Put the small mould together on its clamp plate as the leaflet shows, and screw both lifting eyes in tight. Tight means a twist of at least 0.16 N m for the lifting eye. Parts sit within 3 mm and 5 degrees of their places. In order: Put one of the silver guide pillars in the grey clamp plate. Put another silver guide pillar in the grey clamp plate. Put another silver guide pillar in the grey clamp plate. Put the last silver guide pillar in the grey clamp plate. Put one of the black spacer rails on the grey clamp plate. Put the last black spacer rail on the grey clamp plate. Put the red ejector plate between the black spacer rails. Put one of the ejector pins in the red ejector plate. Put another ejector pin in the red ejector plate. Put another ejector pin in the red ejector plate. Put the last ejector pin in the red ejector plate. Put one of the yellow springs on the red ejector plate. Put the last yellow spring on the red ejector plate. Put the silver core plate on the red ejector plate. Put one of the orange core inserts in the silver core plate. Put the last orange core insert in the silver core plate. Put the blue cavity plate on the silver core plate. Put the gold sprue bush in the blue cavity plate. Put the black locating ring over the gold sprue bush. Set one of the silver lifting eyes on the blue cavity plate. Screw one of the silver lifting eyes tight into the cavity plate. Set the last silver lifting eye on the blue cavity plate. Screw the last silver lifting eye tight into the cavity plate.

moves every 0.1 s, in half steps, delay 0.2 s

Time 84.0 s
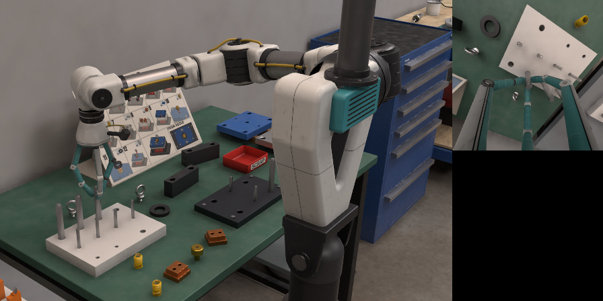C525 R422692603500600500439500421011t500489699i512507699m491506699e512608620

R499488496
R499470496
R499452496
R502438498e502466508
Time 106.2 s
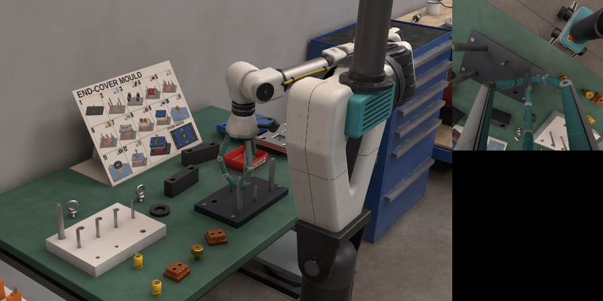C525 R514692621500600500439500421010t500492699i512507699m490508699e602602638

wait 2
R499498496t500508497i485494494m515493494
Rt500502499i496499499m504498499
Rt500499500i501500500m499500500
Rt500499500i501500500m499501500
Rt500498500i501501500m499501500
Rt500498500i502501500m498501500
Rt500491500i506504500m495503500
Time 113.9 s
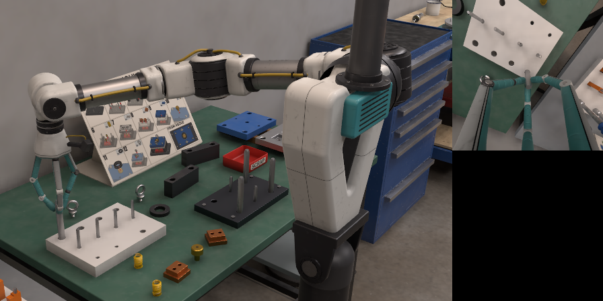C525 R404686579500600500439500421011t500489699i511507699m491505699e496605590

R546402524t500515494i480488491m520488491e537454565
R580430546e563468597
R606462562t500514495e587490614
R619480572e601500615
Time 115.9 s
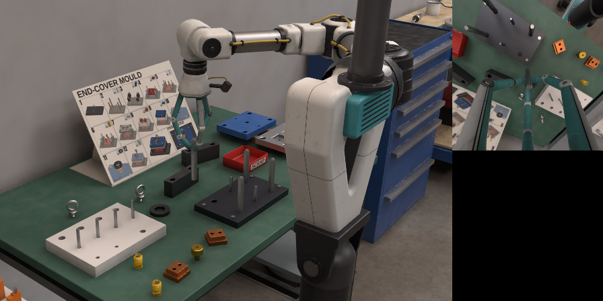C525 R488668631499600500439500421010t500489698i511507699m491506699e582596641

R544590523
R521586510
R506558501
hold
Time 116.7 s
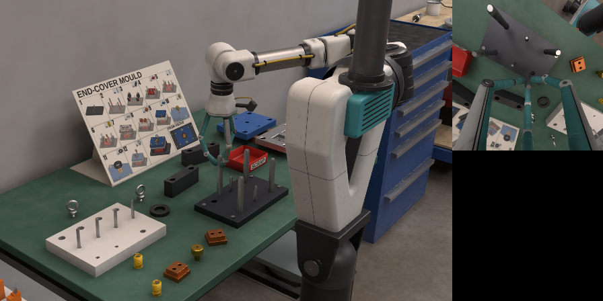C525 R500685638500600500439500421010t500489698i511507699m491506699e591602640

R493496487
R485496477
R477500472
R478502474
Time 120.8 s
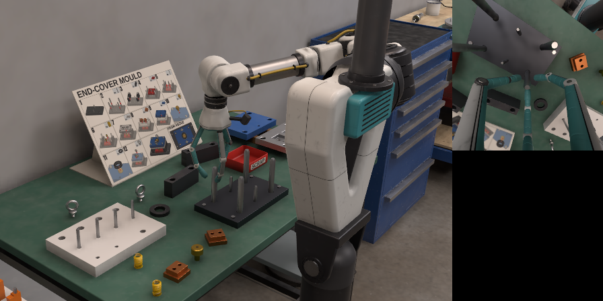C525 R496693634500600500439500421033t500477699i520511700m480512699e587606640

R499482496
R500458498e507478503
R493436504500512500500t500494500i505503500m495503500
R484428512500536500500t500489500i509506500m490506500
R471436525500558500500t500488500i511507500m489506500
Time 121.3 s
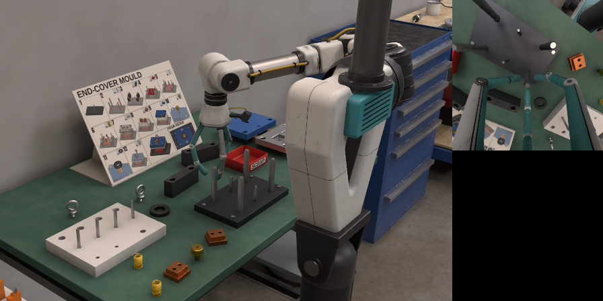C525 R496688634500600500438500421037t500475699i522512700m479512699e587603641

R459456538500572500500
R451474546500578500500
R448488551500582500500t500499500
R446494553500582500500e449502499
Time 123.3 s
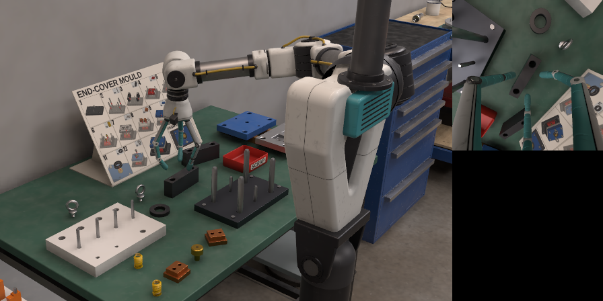C525 R470698660500600500416500555061t500463699i532519700m468518699e558610637

R501520504
R502540508
R504556507
R502560502
R502544500
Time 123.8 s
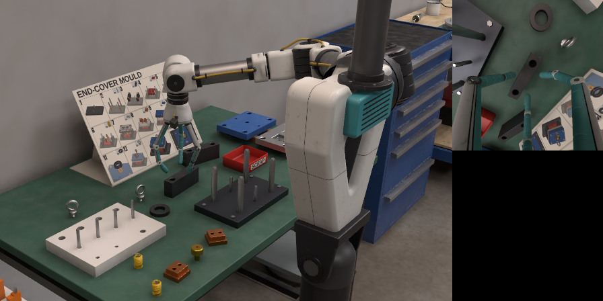C525 R470703661500600500416500555061t500463699i532519700m468518699e557613636

R502522498500500502500
hold
Rt500502500i497498500m502499500
Rt500505500i495497500m504498500
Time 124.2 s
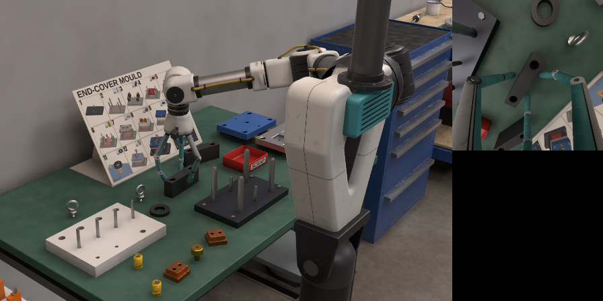C525 R470709662500600500416500555061t500463699i532519700m468518699e556615635

Rm504497500
Rt500505500i495497500m504497500
Rt500505500i495497500m504497500
Rt500505500i495497500m504498500
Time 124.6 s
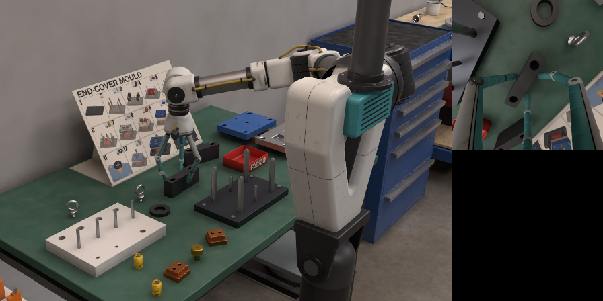C525 R470709662500600500416500555050t500468699i527516700m472516700e557616636

Rt500499500i495497500m505498500
Rt500499500i495497500m504498500
Ri495497500m504498500
Ri495497500m504497500
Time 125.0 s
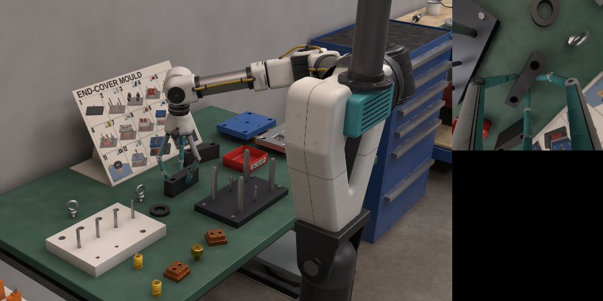C525 R470709662500600500416500555040t500469700i520512700m478513699e557616636

Ri495497500m504498500
Ri499499500m504498500
Rm504497500
Rm504497500
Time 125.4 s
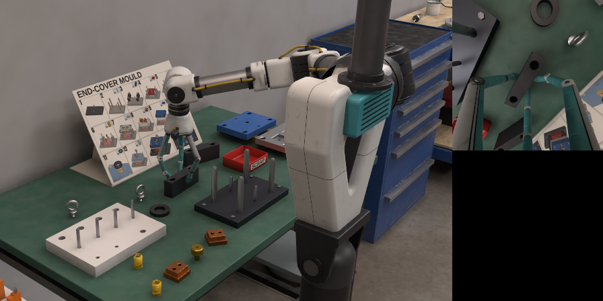C525 R470709662500600500416500555034t500469700i516510700m483510700e557616636

Rm504497500
Rm505496500
Rm505496500
Rm506495499
Rm502497499
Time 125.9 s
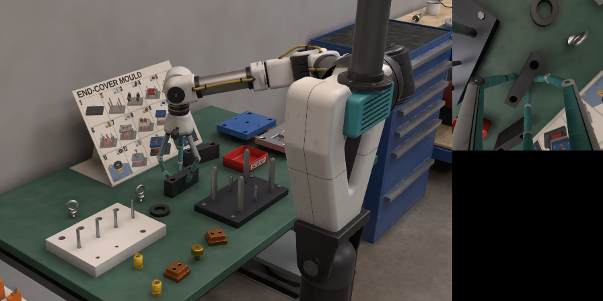C525 R470709662500600500416500555032t500469700i517510700m487509701e557616636

Rt500515496i483490493m517488492
Rt500528491i467481484m531480483
Rt500537487i462476479m539474476
Rt500537486i474477484m529474480
Rt500536487i475476485m528473481
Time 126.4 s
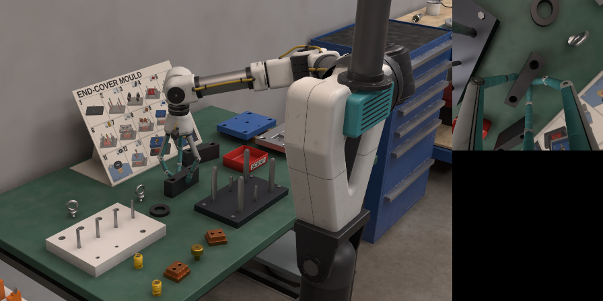C525 R470709662500600500416500555018t500471699i505508696m497508697e557616636

Rt500534488i476475484m528472480
Rm527471480
Ri477475485m527471481
hold
Ri478475485m525471481
R499494496
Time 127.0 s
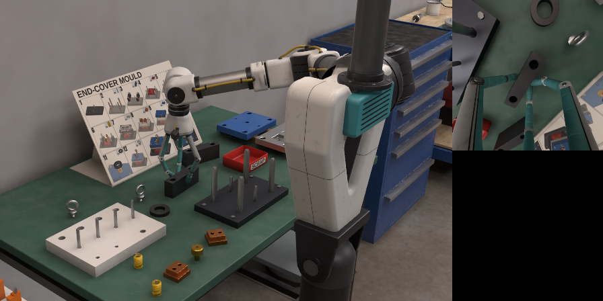C525 R470709662500600500416500555017t500470698i505507696m498507697e557616636

R499492496i479475486m523470482
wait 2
R502482498i480475487m521470483
R502468498
R502448498t500537487i482475487m520470483
R501428496e504468509
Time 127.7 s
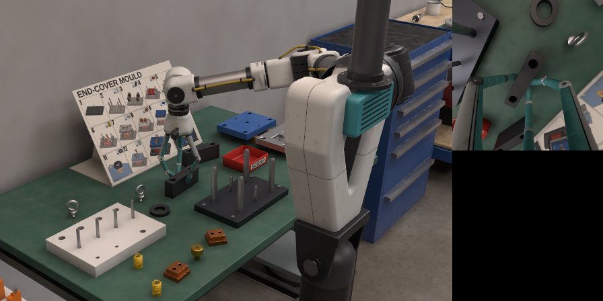C525 R470709662500600500416500555017t500469698i505505696m498505697e557615636

R501400496i483475488m520469483e505458511
R502376498e507448513
R503364495500498498500i484475488m518469484e508448510
R507368496500494498500e510446510
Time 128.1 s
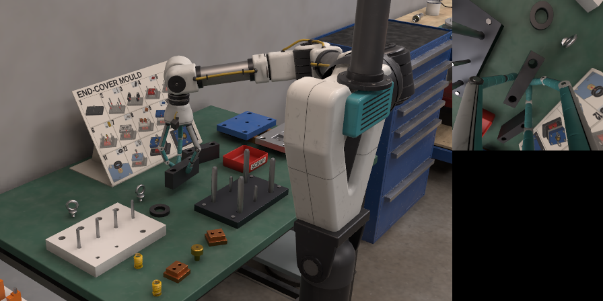C525 R470697662499600500416499555017t500468698i506505696m498505697e559609638

R519392494500480498500i485476489m517469485e521454510
R531420491498468498500
R545450490498458498500i486476489m515469485
R555470490500456500500
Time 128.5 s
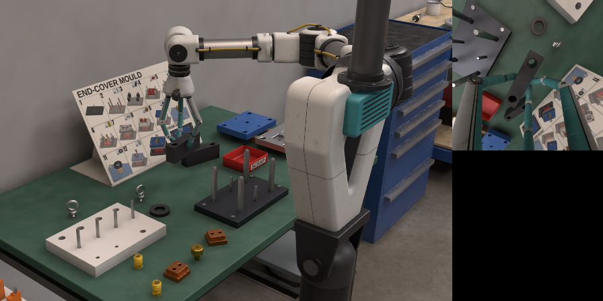C525 R472677662500600501413499550017t500468698i506504696m498504697e563601640

R561482490500454500500i487475489
R565488488500454500500
R565492488500454498500
R565494488500454498500i488474489
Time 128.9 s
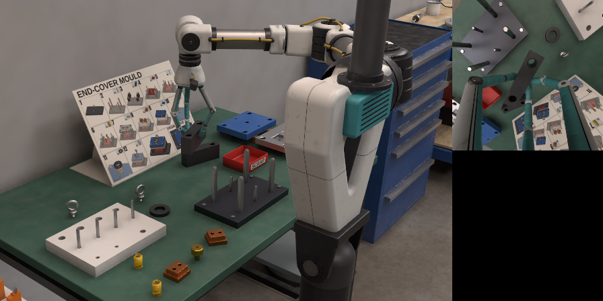C525 R480673661499600500404499526017t500468698i506504696m498504697e573599641

R563494488500454498500
R565494488500454498500t500539486m514470486
R565494488500454498500
R565496488498454498500
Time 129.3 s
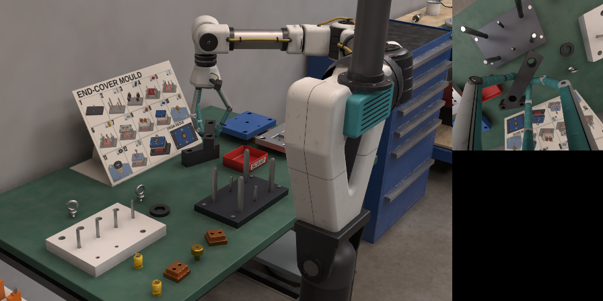C525 R491673659500600500400500500017t500467698i507503696m498504697e583599641

R565496488498454498500
R565494488500454498500e564488492
R565494488500454500500
R565492488500454500500
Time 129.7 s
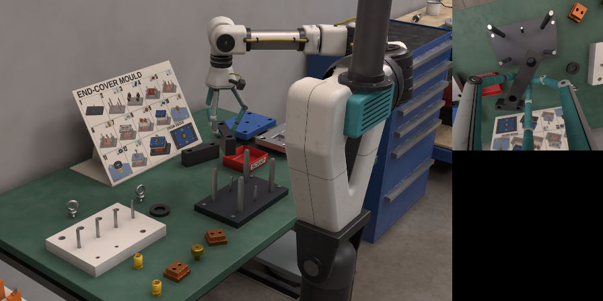C525 R502673658500600499404500473017t500467698i507503696m498503697e594598640

R565494488500454500500
R563494488500454498500
R563494488500454498500
R563496488500452498500t500540486i487475489m512471486
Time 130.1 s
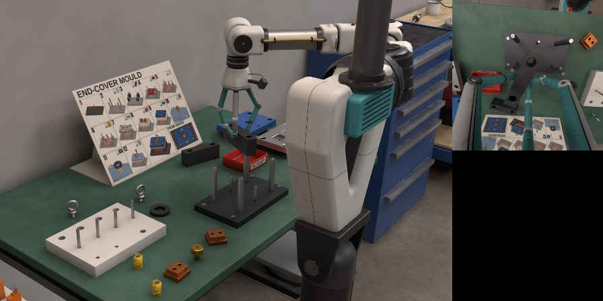C525 R511673656500600499412499452017t500467698i507503696m498503697e602597639

R561500488500452500500
R557504489500456500500
R539504491500470500500
R521500493
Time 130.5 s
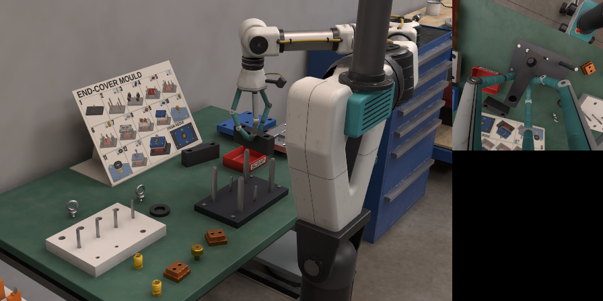C525 R523673655500600499431499428017t500467698i507503696m498503697e614595635

hold
R501494496502498500500
R499494496
hold
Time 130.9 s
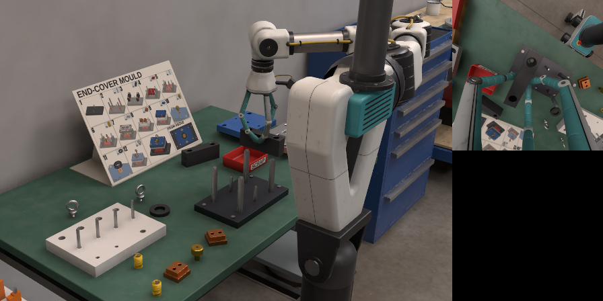C525 R527674655500600499439499421017t500467698i507503696m498503697e616595634

hold
hold
hold
Rm512471487
R500496498
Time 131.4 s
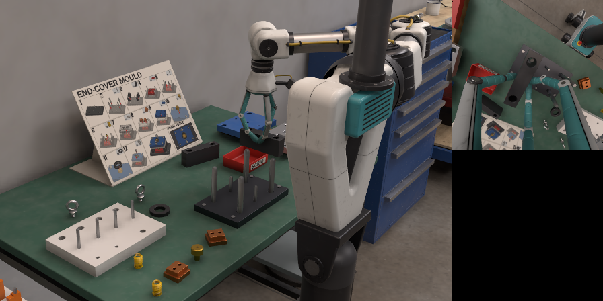C525 R527675655500600500439500421017t500467698i507503696m498503697e616595634

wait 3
R501494496
hold
R499496494502504500500
R494500491503510497500
R492502492503512497500
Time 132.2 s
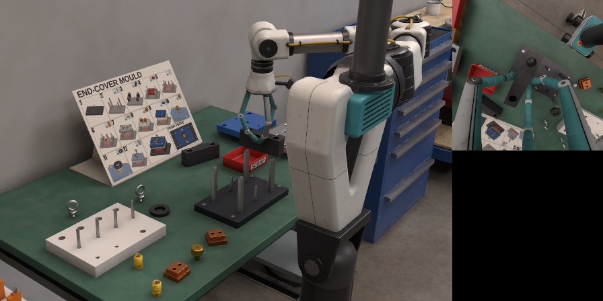C525 R527675655500600500438500421017t500467698i507503696m498503697e616595634

Rt500541486m511471488
R497498495502506500500
hold
hold
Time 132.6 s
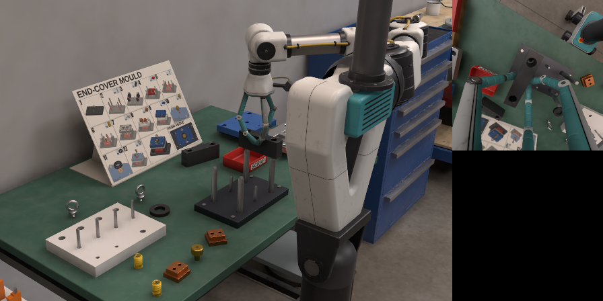C525 R525676654501600501434501425017t500467698i507503697m498503697e615596635

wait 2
R501498496
R501504496
R501508496
R502508498
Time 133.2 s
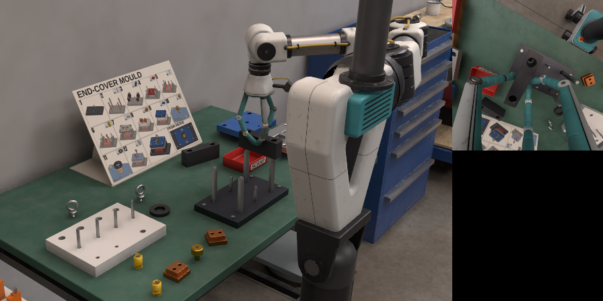C525 R525676654501600501434501425017t500467698i507503697m498503697e615596635

R502508498
R501508496
R501510496
R499508496
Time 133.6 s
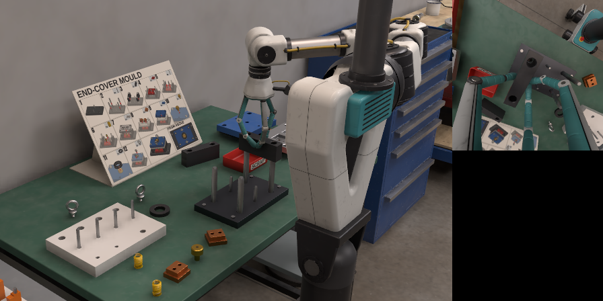C525 R526679654501600501434501425017t500467698i507503697m498503697e615597635

R499504496
hold
hold
hold
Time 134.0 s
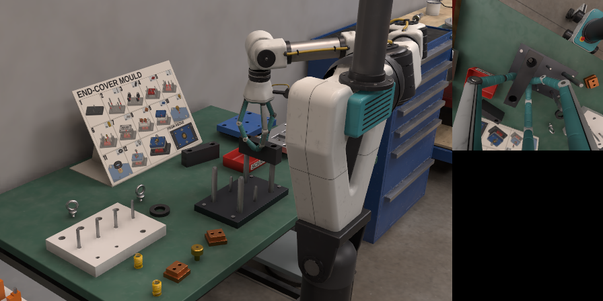C525 R526681654501600501434501425017t500467698i507503697m498503697e614597635

R502512498
R502530498
R501546496
R499550496
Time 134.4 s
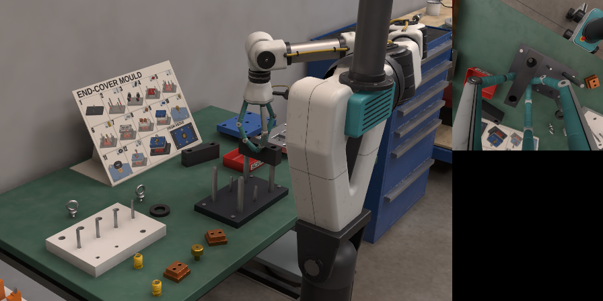C525 R526682654501600501434501425017t500467698i507503697m498503697e614597635

R499550496
R499550496
R501552496e492510502
R502552498e490510502
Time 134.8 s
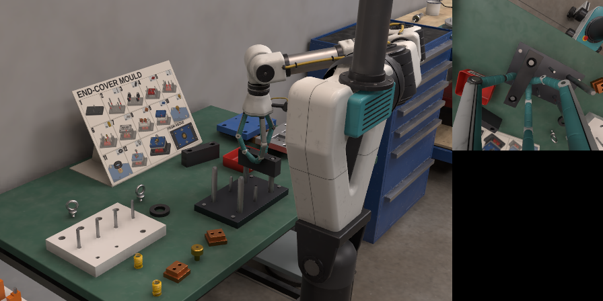C525 R525692654501600501434501425017t500467698i507503697m498503697e613600635

R502548498e490510502
R501542496e492510502
R501528496
hold
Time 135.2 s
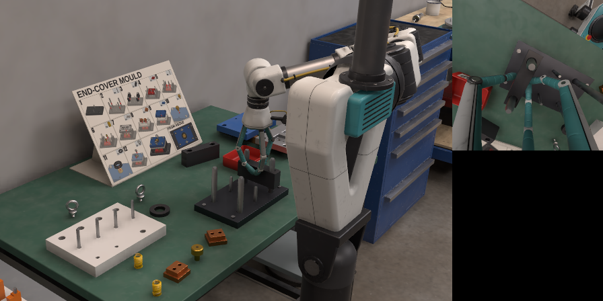C525 R526702654501600501434501425017t500467698i507503697m498503697e611602636

hold
hold
hold
R502496498
R502500498
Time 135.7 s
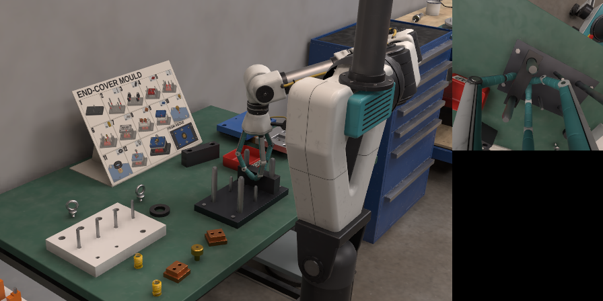C525 R526704654501600501434501425017t500467698i507503697m498503697e611602636

R499502496
hold
hold
hold
R502500498t500532490i486487493m512484492
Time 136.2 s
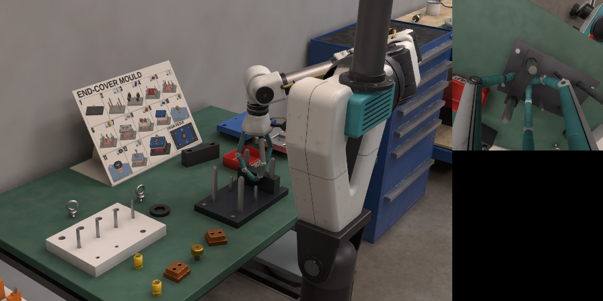C525 R526704654501600501434502425017t500467698i507503697m498503697e611603636

Rt500511498i496494498m503493498
Rt500499500i501500500m499500500
Rt500498500m499500500
Rt500499500i502500500m498500500
Rt500499500i502500500m498500500
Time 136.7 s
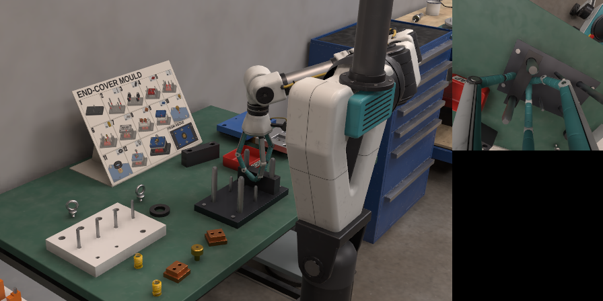C525 R526705654501600501434502425021t500464698i508504697m497505698e610603636

Rt500495500i507504500m493503500
Rt500487501i521512502m479510501
Rt500489501i520512502m475512501
Rt500496500m481510501
Rt500502500m491504501
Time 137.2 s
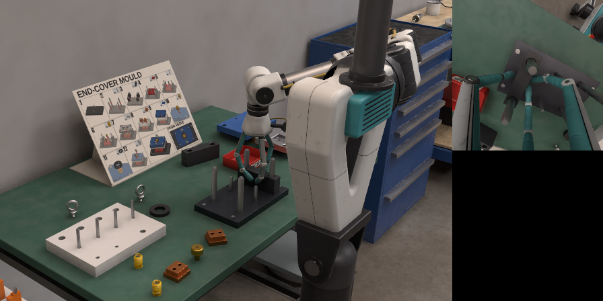C525 R526705654501600501434502425049t500454699i523512698m483512698e610603636

Rt500504500i501502500
Rt500504500
Rt500504500
Rt500504500
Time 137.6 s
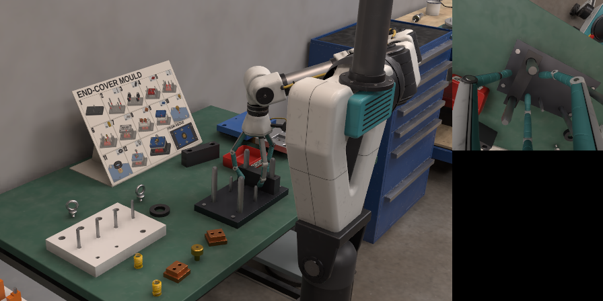C525 R526705654501600501434502425065t500455699i531518699m469518700e611603636

Rt500505501i501500501
Rt500505500
R499482496
R499456496
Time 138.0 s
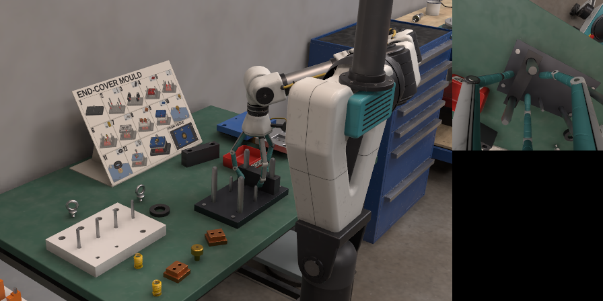C525 R526705654501600501434502425062t500461700i532518699m469518700e611603636

R499420496
R499388496
R499374496
R502378498
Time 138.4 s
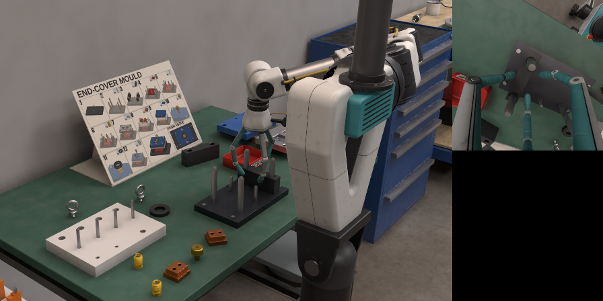C525 R526697654501600501434502425060t500463699i532518700m469518700e613600635

R502406498
R502442498
hold
hold
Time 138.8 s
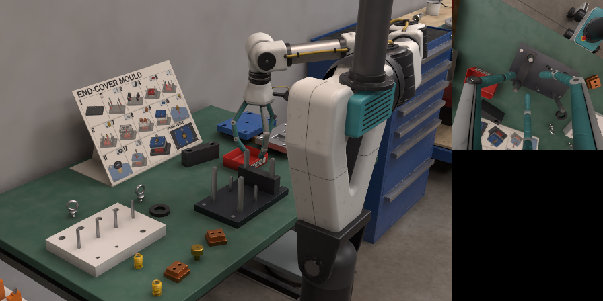C525 R526679654501600502434502425060t500463699i532518700m469518700e615596635

hold
hold
B501496500
B503485501
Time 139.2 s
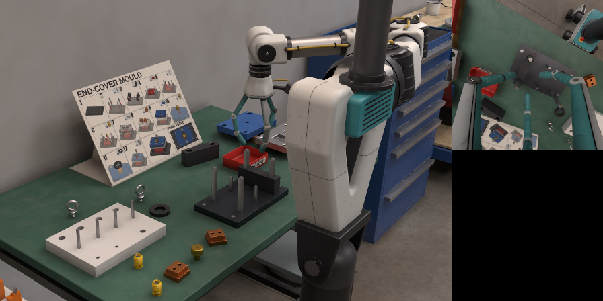C525 R526677654501600501434502425060t500463699i532518700m469518700e615596635

B506471501
R506504507498500500500 B508459501
B509454502
B508457502
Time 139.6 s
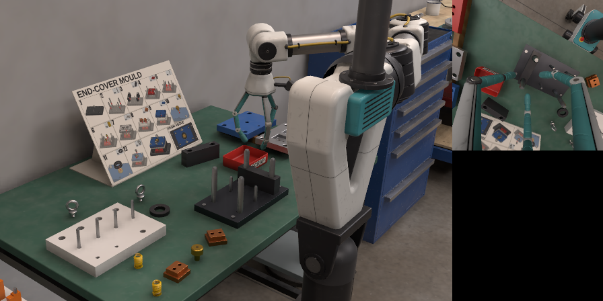C525 R528676660501600502434502425060t500463699i532518700m469518700e617596640

R504498501 B506468501
B504484500
hold
hold
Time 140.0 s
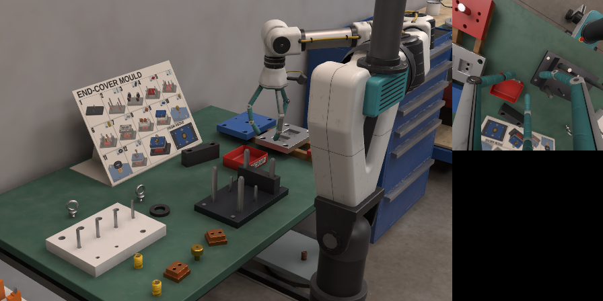C525 R538679679500600500434500425060t500463699i532518700m469518700e625596658

hold
hold
hold
hold
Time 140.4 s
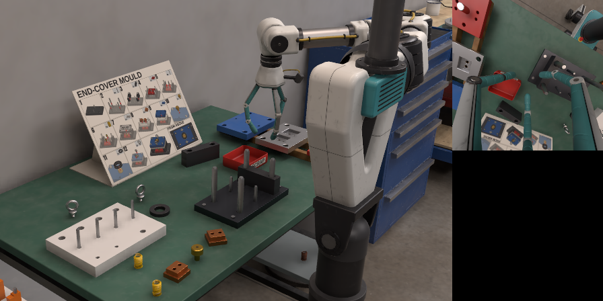C525 R534676674501600502434502424060t500463699i532518700m469518700e624596658

hold
hold
hold
hold
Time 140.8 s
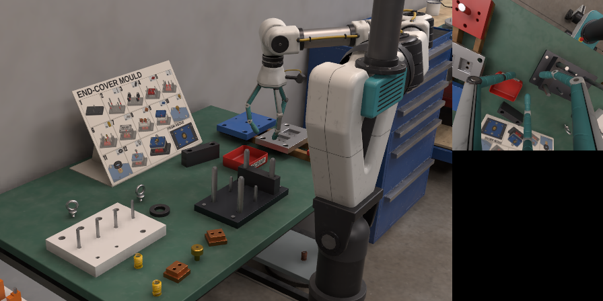C525 R536677677501600501434501425060t500463699i532518700m469518700e625596658

hold
hold
R498496498500504500500m499501500
R480498511500526500500t500499500
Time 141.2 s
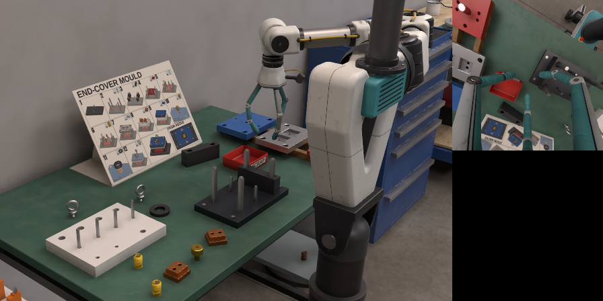C525 R536677676501600501434501425060t500463699i532518700m469518700e625596658

R456498524500552500500
R430498538500572500500
R414498545502582500500
R409496551502584500500
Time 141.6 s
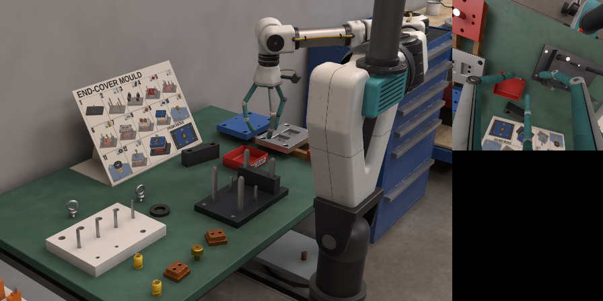C525 R530677680501600500419501442061t500462699i532518700m468519700e618598660

R407496551502584502500
R407496553502584502500e403510513
R407496553502584502500e398504510
R405496553502584502500
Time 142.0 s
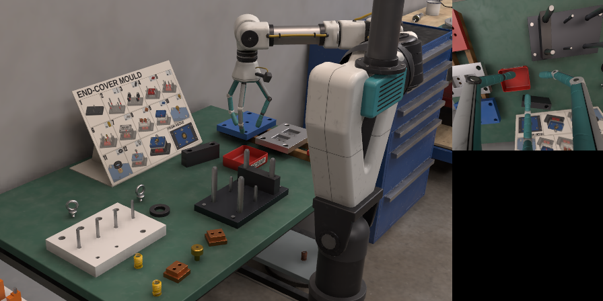C525 R515677689502600500401501486062t500462699i532518700m468519700e602600663

R405496553502584502500
R407498551502584502500
R407500551502584502500
R411510550502584502500
